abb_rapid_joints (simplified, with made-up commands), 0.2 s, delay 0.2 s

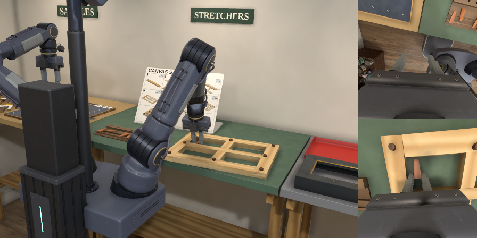R joints 6 18 14 116 -40 40 27, 442 -200 17, 25 2 -97, 13 -99 1, 21. L joints -27 -31 -24 100 -34 108 2, 202 397 240, 0 0 -100, 12 -99 0, 59. Torso joints 453. Base. Camera -839 -816 560, 83 46 -30, 49 -87 2
T_ROB_R: MoveAbsJ [6.3,18.4,14.4,116.4,-39.9,39.8,26.5], v10, fine, tool0;
T_ROB_R: g_MoveTo 20.8;
T_ROB_L: MoveAbsJ [-26.7,-31.0,-23.8,100.5,-33.7,107.6,2.2], v10, fine, tool0;
T_ROB_L: g_MoveTo 58.8;
Set_torso [453.3];
Set_base [0.0,0.0,0.0];

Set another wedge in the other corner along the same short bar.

T_ROB_R: MoveAbsJ [5.7,21.0,14.4,112.9,-40.3,41.2,26.2], v80, fine, tool0;
T_ROB_R: g_MoveTo 18.1;
